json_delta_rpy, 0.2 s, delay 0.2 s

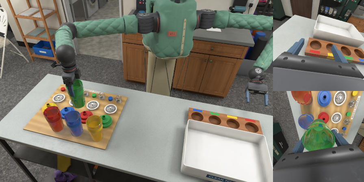R 632 -732 305, 0 -1 -100, -97 22 0, 85. L 766 317 152, 85 -39 -34, -42 -91 0, 92. Base. Camera 1441 -554 987, -73 14 -67, 18 98 1

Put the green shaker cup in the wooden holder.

{"right": {"position": {"x": 8.0, "y": 46.9, "z": -4.1}, "grip": 0.72}}
